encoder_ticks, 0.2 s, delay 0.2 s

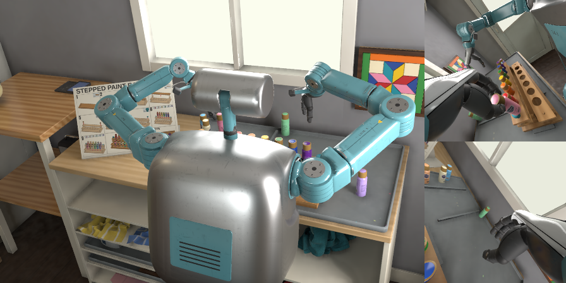R joints 124 38 -91 106 81 -71 49, 565 -100 242, 0 0 -100, 92 40 0, 39, tips 15 20 125, 24 74 125, 6 74 126. L joints 108 66 -67 117 121 -71 -21, 440 184 265, 1 -13 -99, -23 96 -13, 21, tips 15 -29 124, 24 -65 125, 6 -66 125. Torso joints 177. Base. Camera -887 -479 1082, 75 40 -53, 41 -91 -10
3457,2481,1015,3257,2966,1244,2605,39,15,20,125,24,74,125,6,74,126,3273,2795,1286,3381,3421,1241,1807,21,15,-29,124,24,-65,125,6,-66,125,177,0,0,2048

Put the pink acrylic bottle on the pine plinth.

3418,2581,1033,3159,3015,1274,2387,39,15,19,125,24,74,125,6,74,126,3181,2801,1255,3512,3416,1350,1720,6,15,-39,121,23,-62,124,7,-61,124,178,0,0,2048
